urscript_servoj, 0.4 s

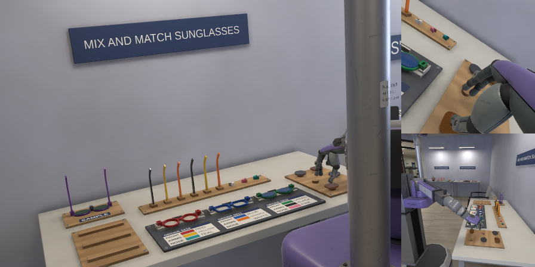R joints 38 81 95 40 -57 -52, 630 -299 43, 11 17 -98, 99 2 11, 45, tips 18 17 123, 24 77 123, 6 77 123, -8 31 78, -18 33 70. Torso joints 699. Base. Camera -443 560 534, 91 -36 -22, -39 -92 -10
servoj([0.6643, 1.4198, 0.095, 0.7019, -0.9892, -0.9026])
rq_move(131)
set_thumb([0.018, 0.017, 0.123])
set_index([0.024, 0.077, 0.123])
set_middle([0.006, 0.077, 0.123])
set_ring([-0.008, 0.031, 0.078])
set_little([-0.018, 0.033, 0.070])
set_torso([0.699])
set_base([0.000, 0.000, 0.0000])

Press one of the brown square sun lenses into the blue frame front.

servoj([0.6325, 1.4411, 0.071, 0.4681, -0.9491, -0.8269])
rq_move(134)
set_thumb([0.015, 0.018, 0.122])
set_ring([-0.008, 0.030, 0.077])
set_base([0.000, 0.000, -0.0002])
